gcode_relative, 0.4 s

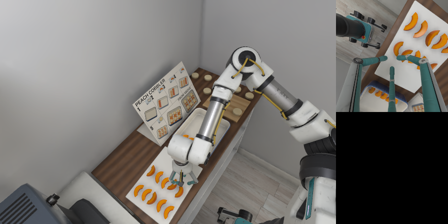R 456 15 86, -4 0 -100, 99 -12 -4, 33, tips 0 -22 199, 20 11 199, -20 12 199. Base. Camera 301 315 989, 36 -53 -77, -87 -48 -7

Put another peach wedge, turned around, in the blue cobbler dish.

G91 G1 X1.2 Y15.5 Z-18.9 A-0.3 B-1.4 C-20.3 S32.7
